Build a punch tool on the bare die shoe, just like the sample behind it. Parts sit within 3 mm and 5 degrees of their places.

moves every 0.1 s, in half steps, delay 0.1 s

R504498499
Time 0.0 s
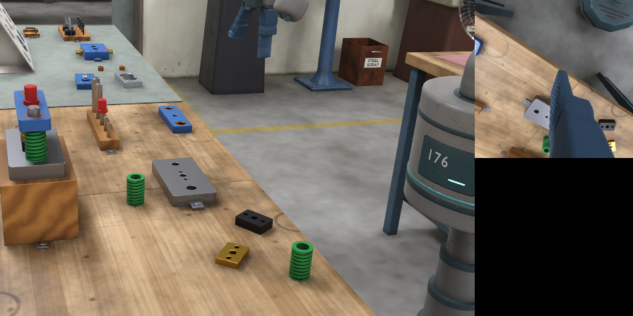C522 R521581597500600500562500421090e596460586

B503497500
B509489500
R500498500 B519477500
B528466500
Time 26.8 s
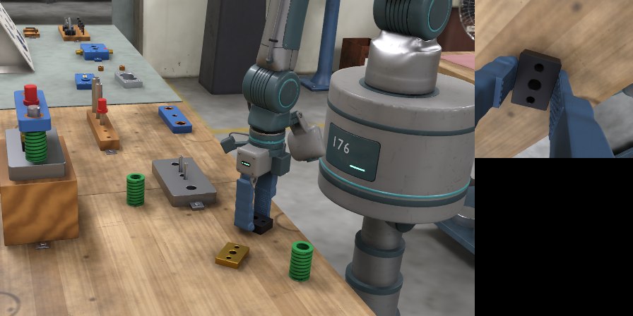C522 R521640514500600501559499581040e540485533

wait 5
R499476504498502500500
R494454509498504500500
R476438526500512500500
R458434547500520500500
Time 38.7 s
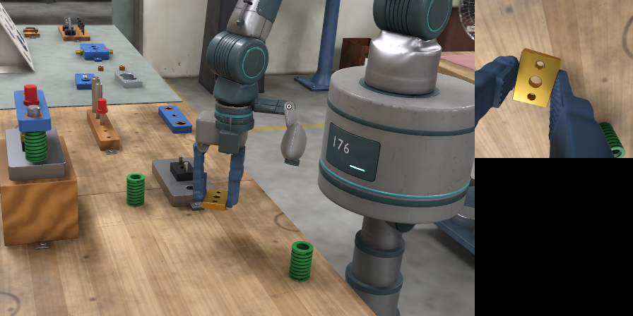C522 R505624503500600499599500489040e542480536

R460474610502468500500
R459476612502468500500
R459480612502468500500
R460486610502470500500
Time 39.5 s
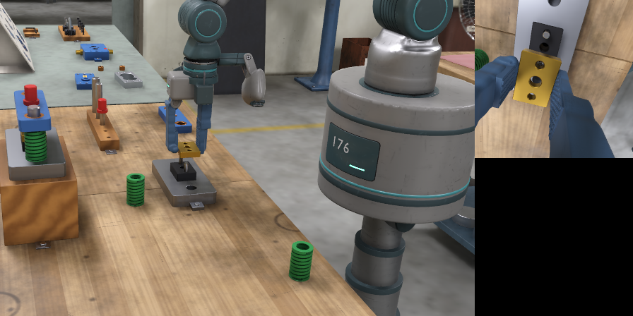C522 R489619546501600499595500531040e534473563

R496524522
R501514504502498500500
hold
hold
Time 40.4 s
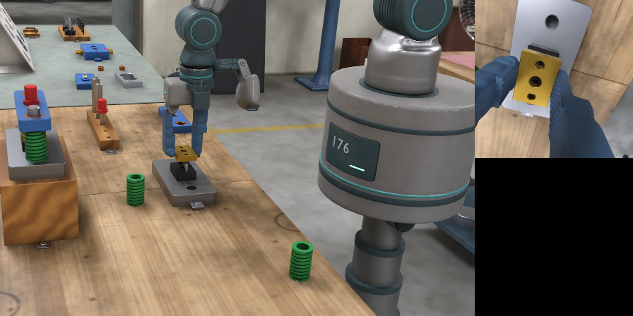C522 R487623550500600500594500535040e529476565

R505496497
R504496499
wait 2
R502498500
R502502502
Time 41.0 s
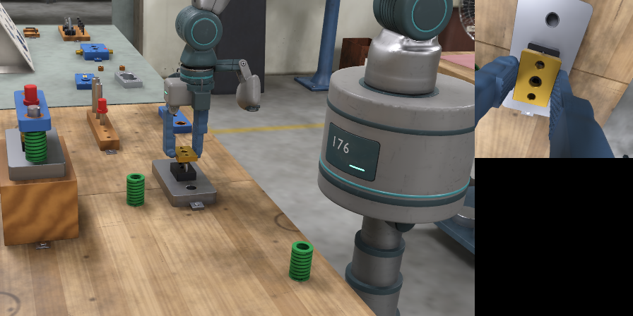C522 R488623550500600500594500535040e530476565

R502504502
R502506500
R502506498
R502508498
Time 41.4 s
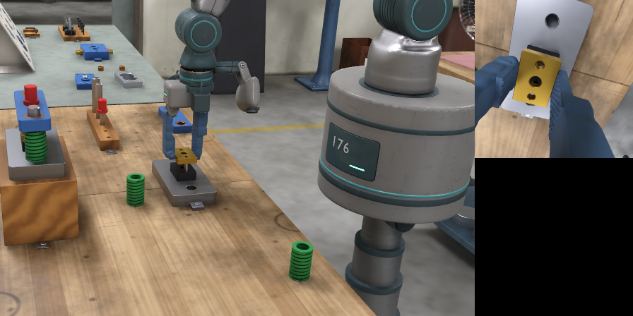C522 R488625550500600500594500535040e529477565

R502508500
R502508500
R502506500
R502506500
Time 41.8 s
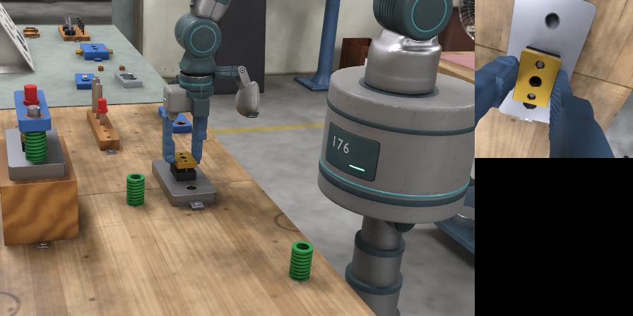C522 R487627550500600500594499535040e527478564

R502506500
R504508501
hold
R504500499
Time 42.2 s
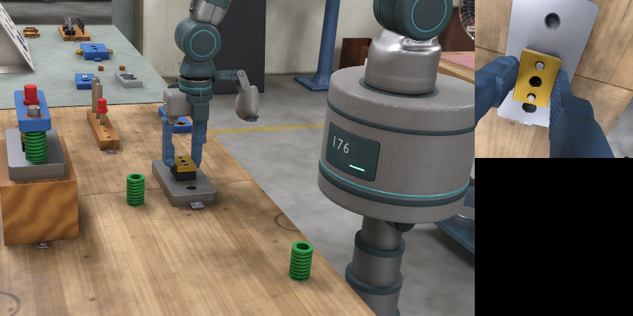C522 R487629550500600500594500535040e526480564

R502500498
hold
hold
hold
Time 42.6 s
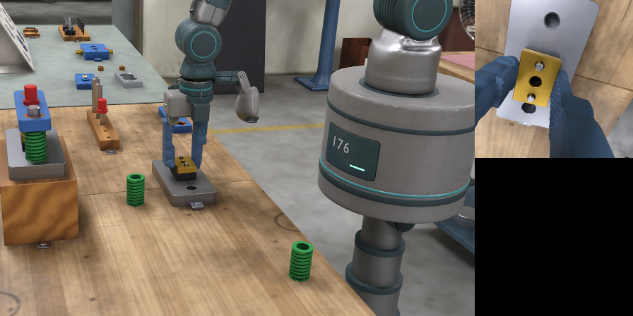C522 R488629550500600500594500535040e526480564

hold
R502496500
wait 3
R502498498500500500513
hold
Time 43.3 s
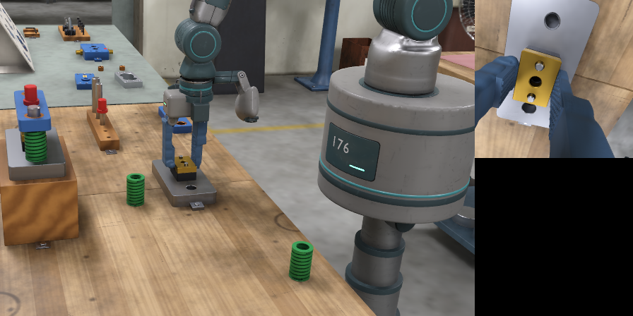C522 R487629550500600500594500535040e526480564

hold
R502498500
R504496501
R506494501
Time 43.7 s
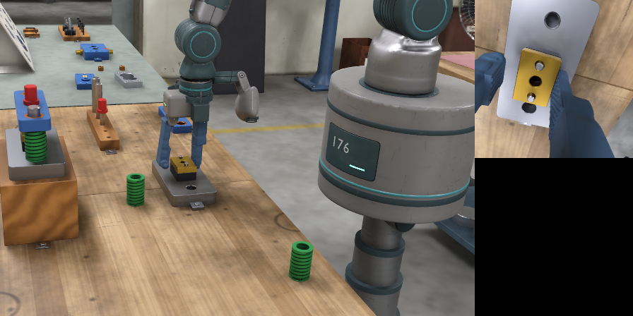C522 R487629550500600500594500535053e526480564

R508486502
R506468501
R499452506500500502484
R488442520
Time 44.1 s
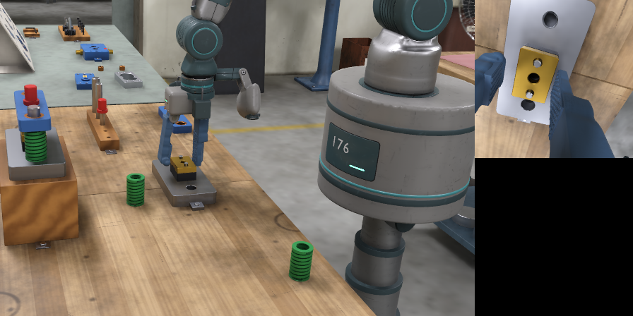C522 R488627550500600500594500535053e528478564

R474444540500500500500
R455450564
R441458582
R433464593
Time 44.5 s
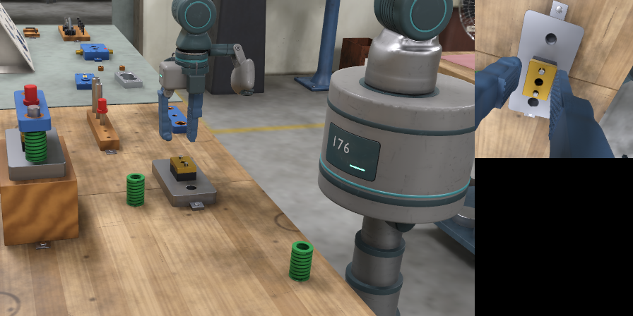C522 R483616557500600500594500535037e532472571

R432468595
R434470595
R435472593
R432476595
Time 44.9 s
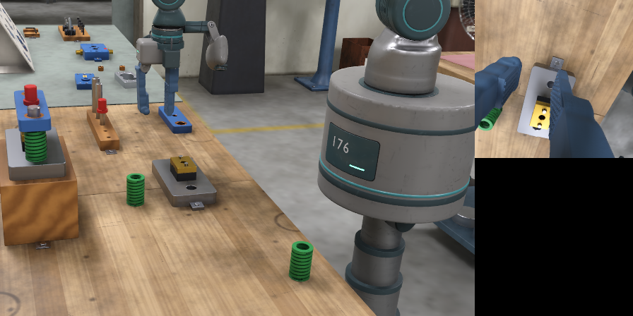C522 R469610576500600499594500535037e529472583

R432480595
R432480595
R434482595
R434482595
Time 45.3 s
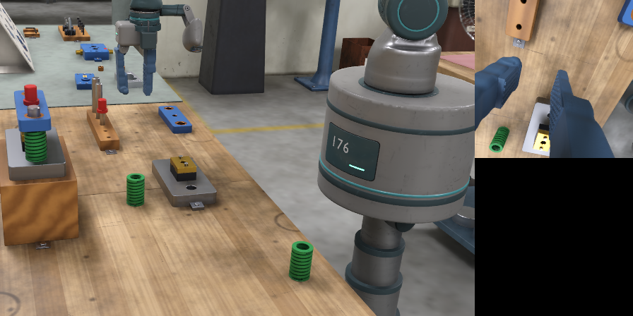C522 R455605596501600499594500535037e524477593

R432486595
R432488595
R432490597
R434494597
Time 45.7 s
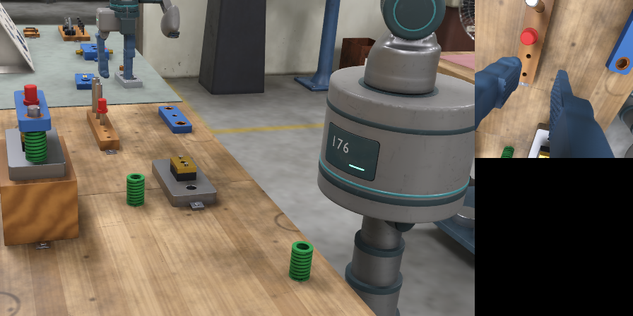C522 R441603615501600500594499535037e518485602

R437500591
R443508580
R455514562
R474518538
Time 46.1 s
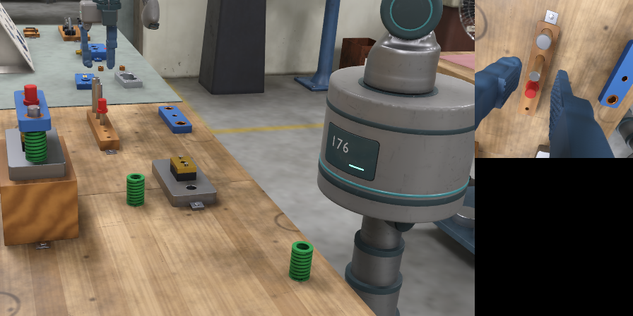C522 R428603634501600500594499535037e511499612

R491518516
hold
hold
hold
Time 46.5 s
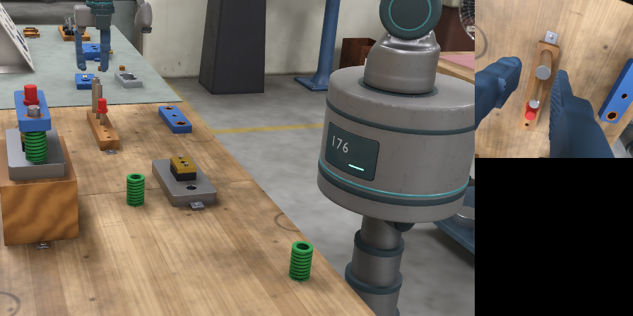C522 R424607639500600500594500535037e508506615

hold
R502510498
R502526498
R502544498
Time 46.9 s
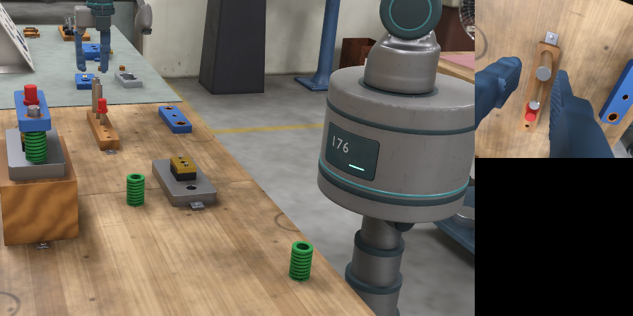C522 R424608639500600500594500535037e508506615

R502554500
R502556500
R504552499
R504538499
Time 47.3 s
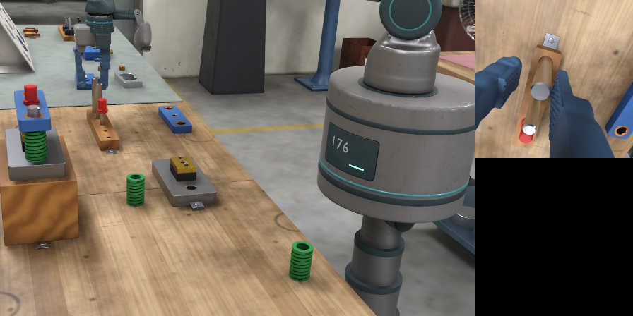C522 R423619639500600500594500535037e505512615

R504526499
R500512498
R498506498
R498500498
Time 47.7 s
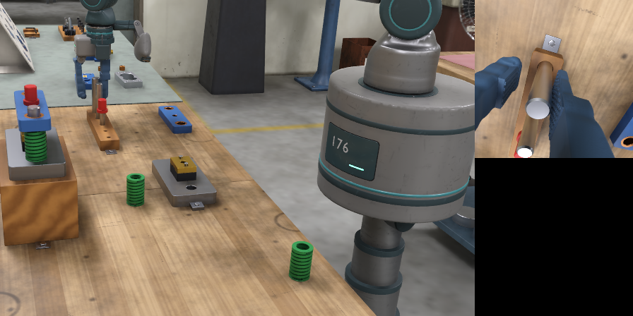C522 R423625639500600500594500535037e504516616

hold
hold
R504496501500500500463
hold
hold
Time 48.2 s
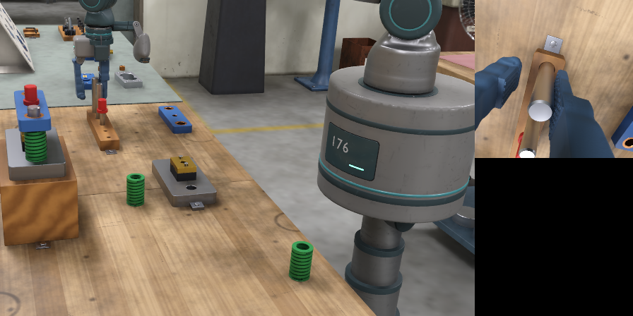C522 R423625639500600500594500535037e504517616

R502496498
hold
hold
hold
hold
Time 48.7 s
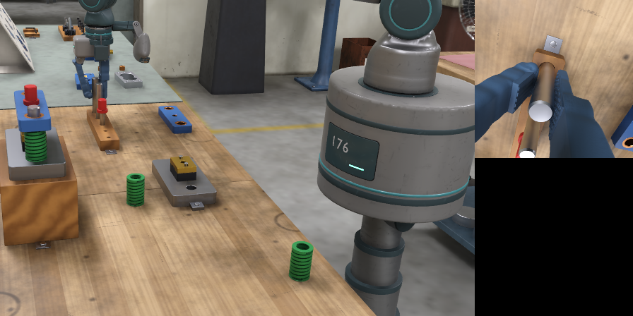C522 R423625639500600500594500535019e504517616

hold
hold
R504496499
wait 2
R504474501
R506452499
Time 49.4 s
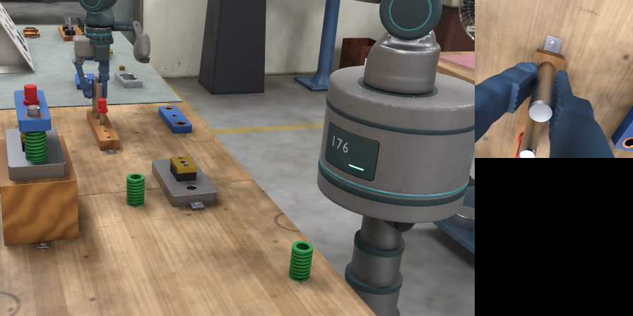C522 R423625639500600500594500535019e504517616

R513420498
R525406495
R549402489
R573412480
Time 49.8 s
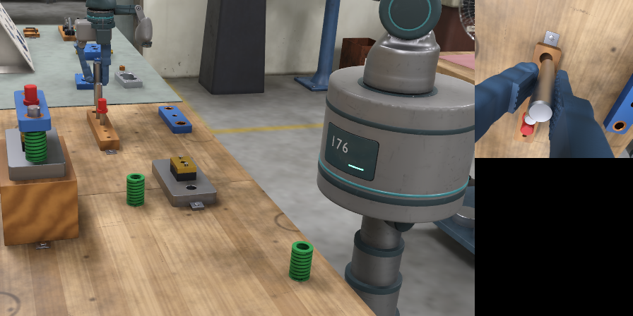C522 R425612638500600500594500535019e507507615

R588426467
R593436453
R590450436
R583458423
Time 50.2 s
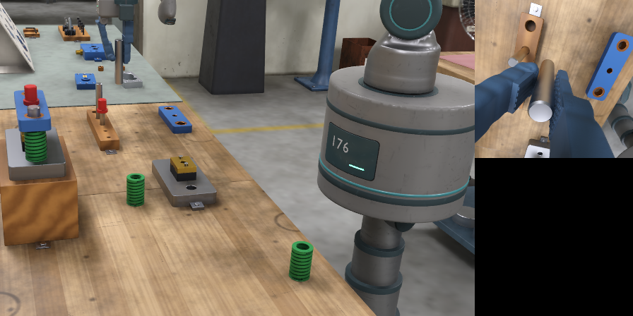C522 R441598632499600500594500535019e520485610

R573466411
R565474401
R554480393
R547486389
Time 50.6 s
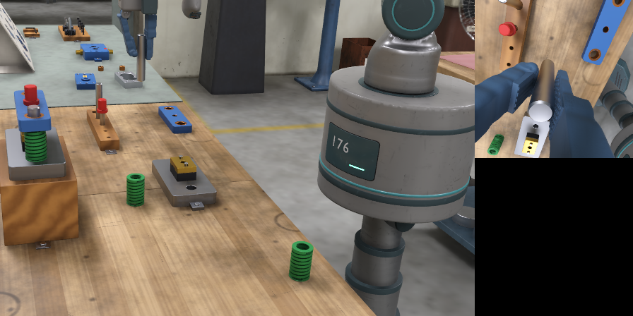C522 R455591615500600501594500535019e531471601

R543492388
R541496386
R539500385
R539504385
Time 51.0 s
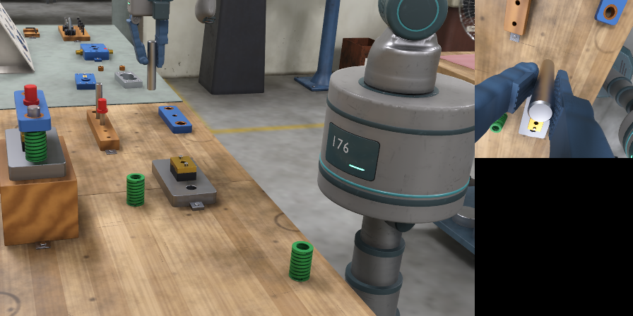C522 R464590593500600501594500535019e537466591

R541510388
R545514389
R548520391
R552524394
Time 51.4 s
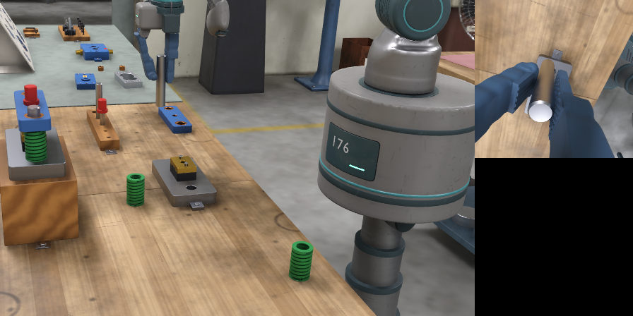C522 R471593570500600501594500535019e540464580

R553530398
R556538403
R555550409
R553562417
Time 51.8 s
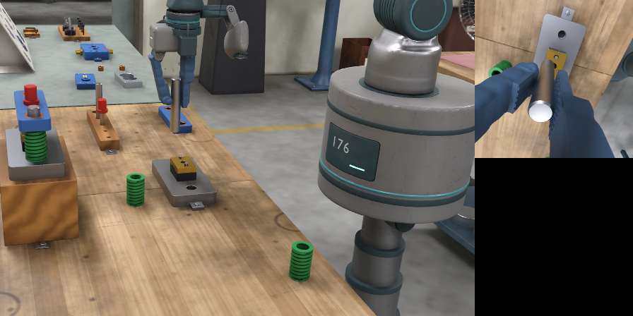C522 R481599550500600501594500535019e541465570

R544568435
R531568457
R516554479
R508536491
